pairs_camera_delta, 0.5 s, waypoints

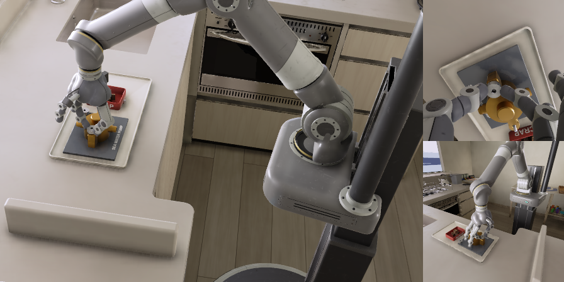R -336 -43 1604, -11 75 66, -83 -44 35, 18, tips 0 -21 174, 30 94 176, 0 20 177, -30 95 176. Camera 1150, 11 -74 -66

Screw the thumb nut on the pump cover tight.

position x=-1 y=+0 z=+1 rotation rx=-2.2 ry=+14.4 rz=+12.6 grip=+8 thumb thumb_x=+0 thumb_y=-4 thumb_z=+0 index index_x=+0 index_y=+0 index_z=+0 middle middle_x=+0 middle_y=+4 middle_z=+1 ring ring_x=+0 ring_y=+0 ring_z=+0
